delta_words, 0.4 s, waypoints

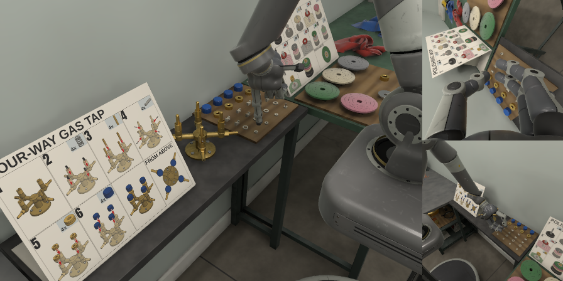R 184 554 1012, 33 64 69, -11 75 -65, 9, tips 0 -17 176, 30 15 178, 0 15 178, -30 124 157. Base. Camera 727, 0 61 79, 100 0 0

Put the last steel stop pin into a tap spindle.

R right 14 down 33 away 7 tipnear 1 ccw 14 tipright 21 open 1t500500500i500500500m500500500r500499500 B500500500
